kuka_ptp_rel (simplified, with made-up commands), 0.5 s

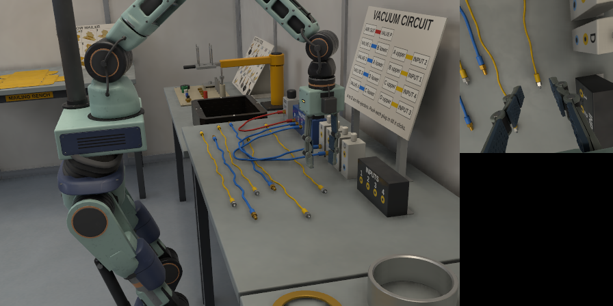R joints 11 43 -17 92 16 47 50, 528 -213 92, 0 0 -100, 100 9 0, 49. Torso joints 392. Base. Camera 92 -1393 564, 16 93 -34, 98 -19 -5

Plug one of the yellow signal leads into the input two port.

PTP_REL {A1 0.19, A2 1.54, A3 0.44, A4 -0.13, A5 0.55, A6 -1.31, A7 -0.02}
GRIP(22.5)
